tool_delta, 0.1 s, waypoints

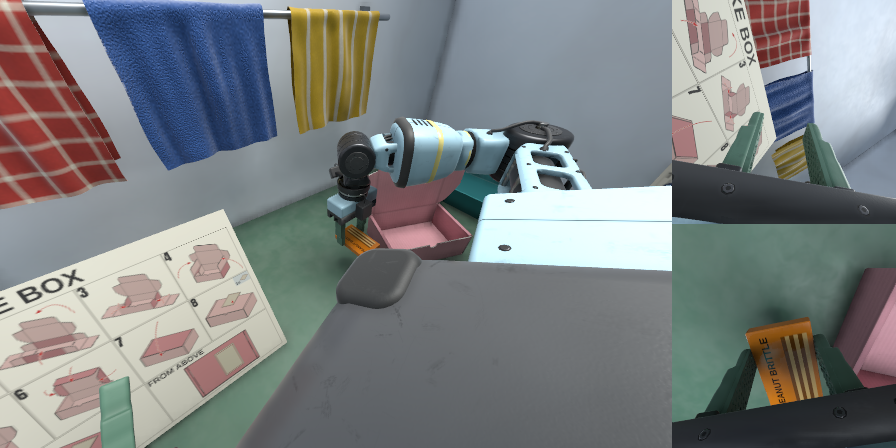R 38 393 412, 0 100 0, 75 -1 66, 57. L -230 290 61, -36 -47 80, 60 -78 -19, 41. Base. Head -57 41. Camera 1283, 0 66 75, 100 0 0

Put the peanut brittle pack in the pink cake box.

R470566494500499523490 L500500500500499500500 B500500500 E504501
